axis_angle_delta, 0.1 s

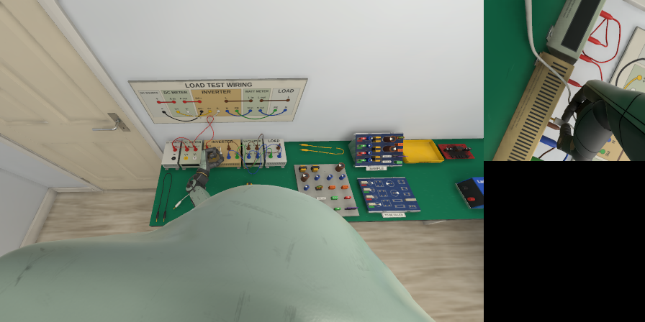R 592 270 89, 76 -61 -21, 63 77 7, 0, tips 19 43 129, 25 65 133, 8 55 75, -14 51 68. Base. Head 15 61. Camera 92 17 1002, 46 12 -88, 26 -97 0

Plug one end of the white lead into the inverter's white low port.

position: 0.0 0.0 -0.1; gripper: 0.0; thumb: 0.7 2.7 -1.7; index: 0.6 -2.5 -2.0; middle: 0.0 0.0 0.0; ring: 0.0 0.0 0.0
base: 0.0 0.0 0.0
head: 0.1 0.0
